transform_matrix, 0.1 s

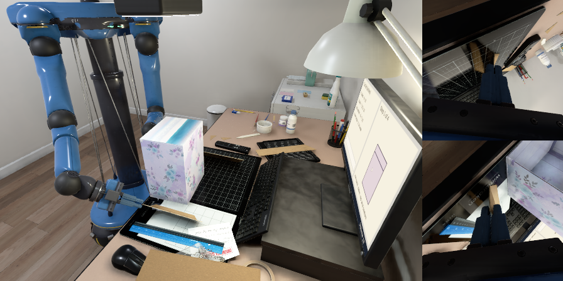R 701 16 53, 17 82 -55, -56 54 63, 6. L 438 309 47, 19 81 -55, -55 55 63, 0. Camera 1337 17 632, -80 34 -49, 40 92 -1
right matrix: -0.810 -0.562 0.170 0.701 -0.202 0.539 0.818 0.016 -0.551 0.628 -0.550 0.053; gripper: 0.006
left matrix: -0.815 -0.548 0.189 0.438 -0.181 0.551 0.815 0.309 -0.551 0.629 -0.548 0.047; gripper: 0.000

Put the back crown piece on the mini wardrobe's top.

right matrix: -0.809 -0.562 0.170 0.701 -0.202 0.539 0.818 0.016 -0.551 0.627 -0.550 0.053; gripper: 0.000
left matrix: -0.814 -0.549 0.191 0.438 -0.181 0.552 0.814 0.309 -0.552 0.628 -0.548 0.047
